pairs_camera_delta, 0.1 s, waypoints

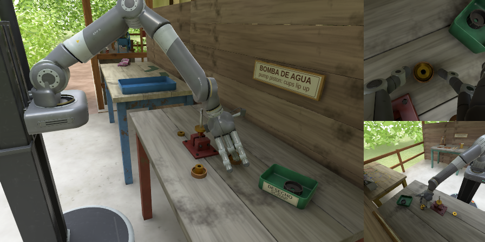R 209 118 900, 46 83 31, -9 40 -91, 62, tips 0 -44 175, 30 124 157, 0 42 178, -30 124 157. Camera 1334, 1 -92 -40

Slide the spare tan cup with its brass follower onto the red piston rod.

position x=+0 y=+16 z=+7 rotation rx=+0.0 ry=+0.0 rz=-0.1 grip=+2 thumb thumb_x=+0 thumb_y=-1 thumb_z=+0 index index_x=+0 index_y=-1 index_z=+1 middle middle_x=+0 middle_y=+1 middle_z=+0 ring ring_x=+0 ring_y=+0 ring_z=+0
